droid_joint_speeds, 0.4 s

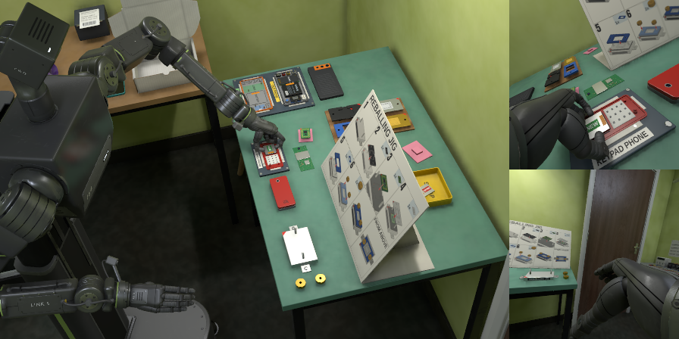R joints -52 18 -7 135 -22 -9 66, 301 -150 112, 52 50 -69, 85 -29 43, 81, tips 13 -10 103, 18 89 104, 3 90 105, -11 90 102, -24 88 86. L joints 14 76 -57 92 25 -14 86, 435 428 10, 11 -31 -94, -94 -35 1, 19, tips 14 -17 91, 14 -59 91, 5 -38 52, -8 -36 47, -18 -35 43. Torso joints 803. Base. Camera 752 -913 1404, -18 66 -73, 98 16 -10

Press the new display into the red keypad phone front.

[0.00, 0.00, 0.00, 0.00, 0.00, 0.01, 0.00, 0.00, 0.000, 0.000, 0.000, 0.000, 0.000, 0.000, 0.000, 0.000, 0.000, 0.000, 0.000, 0.000, 0.000, 0.000, 0.000, -0.01, 0.00, 0.01, 0.01, -0.01, 0.00, 0.01, 0.70, 0.000, 0.011, -0.001, -0.002, -0.011, 0.000, 0.000, 0.000, 0.000, 0.000, 0.000, 0.000, 0.000, 0.000, 0.000, 0.000, 0.000, 0.000, 0.000]
